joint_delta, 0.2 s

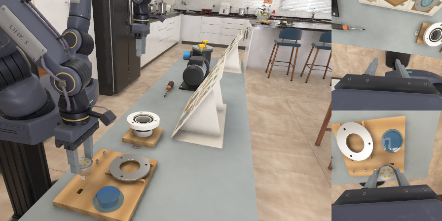R joints 30 20 12 120 -38 40 14, 359 -329 98, 0 0 -100, -6 -100 0, 50. L joints -2 0 5 116 -22 68 16, 340 236 262, 0 0 -100, 0 -100 0, 50. Torso joints 534. Base. Camera 649 -769 486, -16 89 -43, 98 20 5

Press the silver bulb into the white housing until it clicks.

R438470530496532562549488 B500500500
